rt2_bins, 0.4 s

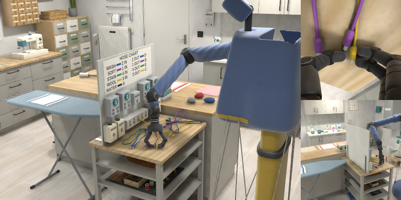R 653 -23 5, -9 11 -99, -84 -55 2, 22, tips 0 -23 159, 15 22 160, -15 21 160. Base. Camera -516 1993 1134, 49 -81 -32, -86 -51 -2

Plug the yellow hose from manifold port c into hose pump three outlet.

0 128 128 128 128 128 128 233 128 132 129 128 123 127 128 124 128 128 128 128
